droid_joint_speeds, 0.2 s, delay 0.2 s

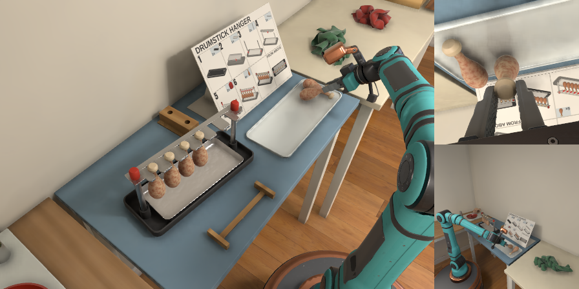R joints 58 -7 114 48 62 -87, 486 -414 99, 70 10 -70, -15 99 0, 24. Camera 55 539 838, 49 -47 -73, -69 -72 0

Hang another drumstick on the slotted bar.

[-0.12, -0.38, 0.26, 0.34, -0.12, 0.04, 0.80]
